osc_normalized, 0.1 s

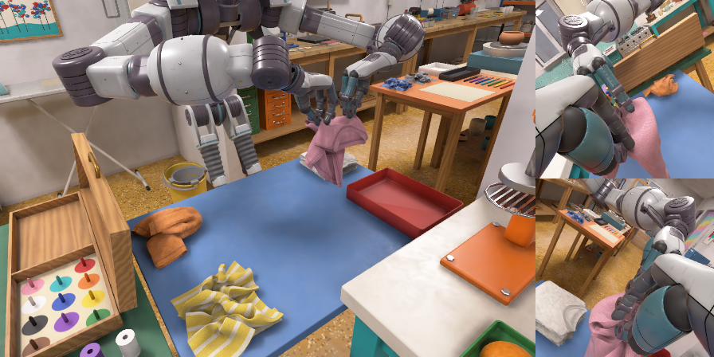R 672 -52 261, -3 30 -95, -6 95 31, 0, tips 23 53 151, 35 69 154, 6 67 153. L 674 56 262, 1 -30 -95, -6 95 -30, 0, tips 13 -55 150, 28 -63 153, 6 -70 156. Base. Camera 1302 -621 585, -73 46 -51, 55 83 -5

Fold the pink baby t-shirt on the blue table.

[0.023, -0.069, -0.001, 0.000, 0.000, 0.000, 1.00, 0.000, 0.000, 0.000, 0.000, 0.000, 0.000, 0.000, 0.000, 0.000, 0.024, -0.070, -0.006, 0.000, 0.000, 0.000, 1.00, 0.000, 0.000, 0.000, 0.000, 0.000, 0.000, 0.000, 0.000, 0.000, 0.000, 0.000, 0.000]
